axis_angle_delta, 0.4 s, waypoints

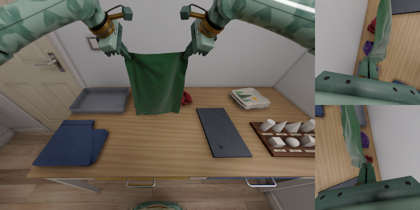R 602 -117 422, 49 30 -82, 85 1 52, 2. L 602 123 420, 49 -29 -82, -86 0 -52, 2. Base. Head 0 46. Camera 146 0 598, 70 0 -72, 0 -100 0

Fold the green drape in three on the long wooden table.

right position: -0.1 0.0 0.1; rotation: 0.63 0.13 -0.77 0.1; gripper: 0.0
left position: 0.0 0.0 0.1; gripper: 0.4
base: 0.0 0.0 0.0
